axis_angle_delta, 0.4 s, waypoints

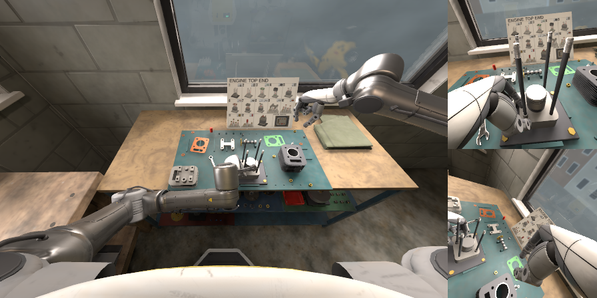R 576 -298 298, 0 0 -100, 82 57 0, 12, tips 15 31 134, 16 71 135, 7 47 80, -11 44 71. L 496 -91 73, 8 -46 -88, -97 -24 3, 14, tips 15 -30 134, 16 -74 135, 7 -47 76, -11 -44 70. Base. Head 0 50. Camera 132 -3 666, 64 0 -77, 0 -100 0

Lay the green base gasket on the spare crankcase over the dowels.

right position: 0.0 0.0 0.0; gripper: 1.1; thumb: 0.0 0.0 0.0; index: 0.0 0.0 0.0; middle: 0.0 0.0 0.0; ring: 0.0 0.0 0.0
left position: -1.3 7.2 2.9; rotation: -0.74 -0.66 0.12 0.2; gripper: 1.2; thumb: 0.0 -0.1 0.0; index: 0.1 0.4 0.0; middle: -0.1 0.0 0.4; ring: 0.0 0.0 0.1
base: 0.0 0.0 0.0
